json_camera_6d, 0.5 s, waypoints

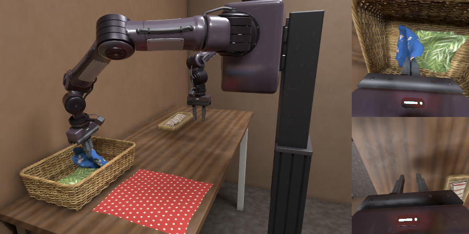R 118 8 1282, 3 96 28, -92 -8 39, 33. L -326 136 962, 10 89 45, -38 46 -81, 2. Base. Camera 489, -3 -96 -29
{"right": {"position": [0.118, 0.008, 1.282], "rotation": [-0.395, 0.271, -0.878, -0.918, -0.084, 0.387], "gripper": 0.033}, "left": {"position": [-0.326, 0.136, 0.962], "rotation": [0.920, 0.087, -0.382, -0.378, 0.456, -0.806], "gripper": 0.002}, "base": [0.000, 0.000, 0.000]}

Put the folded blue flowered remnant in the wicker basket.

{"right": {"position": [0.118, 0.008, 1.282], "rotation": [-0.395, 0.271, -0.878, -0.918, -0.084, 0.387], "gripper": 0.033}, "left": {"position": [-0.336, 0.168, 0.946], "rotation": [0.921, 0.086, -0.381, -0.370, 0.502, -0.781], "gripper": 0.003}, "base": [0.000, 0.000, 0.000]}
